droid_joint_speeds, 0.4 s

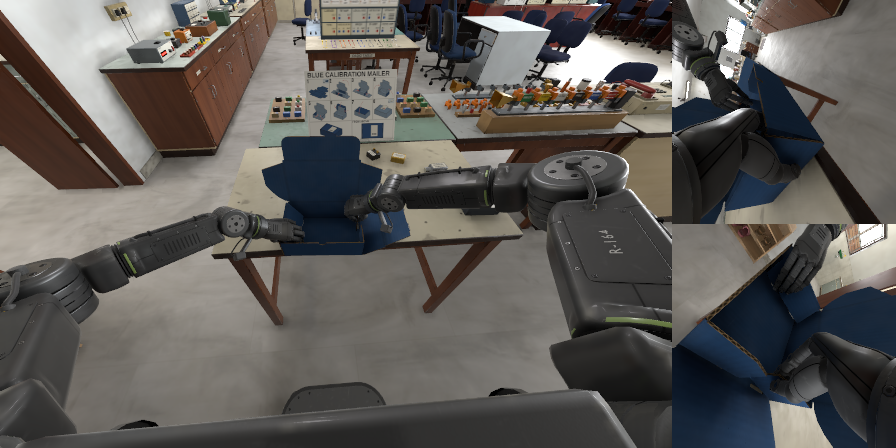R joints 91 33 -121 87 81 -20 -20, 596 -102 57, 35 -15 -92, 26 96 -5, 0, tips 14 30 104, 18 41 105, 3 41 106, -10 43 101, -25 35 90. L joints 62 45 -86 91 94 -33 -67, 546 115 29, 39 -6 -92, 2 100 -5, 47, tips 13 -20 105, 18 -83 106, 4 -77 106, -10 -72 102, -23 -62 92. Torso joints 777. Base. Head -4 50. Camera 131 -5 593, 64 -4 -77, -7 -100 0

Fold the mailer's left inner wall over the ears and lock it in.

[0.00, 0.00, 0.00, 0.00, 0.00, 0.00, 0.00, 1.00, 0.000, 0.000, 0.000, 0.000, 0.000, 0.000, 0.000, 0.000, 0.000, 0.000, 0.000, 0.000, 0.000, 0.000, 0.000, 0.00, 0.00, 0.00, 0.00, 0.00, 0.00, 0.00, 0.77, 0.008, -0.060, -0.026, -0.001, 0.038, 0.003, 0.000, 0.019, -0.004, -0.001, -0.008, 0.000, 0.000, -0.037, 0.000, 0.000, 0.000, 0.000, 0.000, 0.00, 0.00]
